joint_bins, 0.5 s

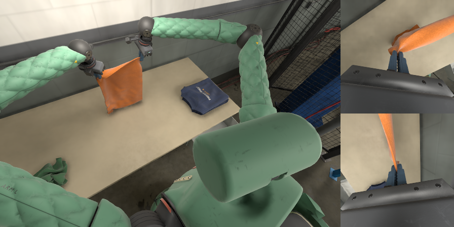R joints 111 43 -102 103 94 -78 -29, 826 -159 1246, 27 8 -96, 96 -2 27, 4. L joints 116 37 -111 101 -80 64 -165, 837 98 1215, 26 -18 -95, -71 -70 -6, 4. Torso joints 750. Base. Camera 118 198 1828, 42 -39 -82, -58 -81 9

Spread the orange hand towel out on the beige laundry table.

120 144 118 173 106 140 160 14 123 141 115 171 98 112 164 0 127 128 128 128
